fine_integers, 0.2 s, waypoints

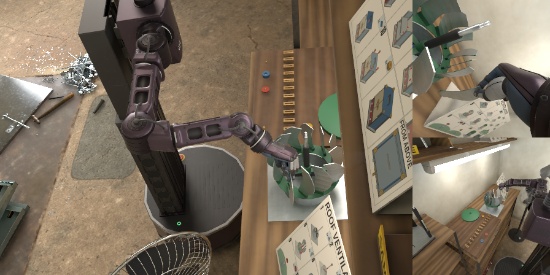R 421 -549 228, 9 -52 -85, 99 -4 12, 0, tips 13 35 105, 15 45 106, 6 37 55, -8 36 48, -18 34 44. Base. Camera 379 -1284 1356, -13 62 -77, 98 -2 -18
42127,-54912,22802,19344,18015,-4193,0,1344,3495,10478,1512,4484,10601,570,3697,5463,-805,3565,4782,-1800,3444,4403,0,0,0

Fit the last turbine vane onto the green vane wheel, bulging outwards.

42155,-54395,22857,19339,18031,-4195,8,1579,4400,10173,1579,3594,10286,567,3696,5544,-809,3576,4755,-1776,3449,4413,-1,0,0
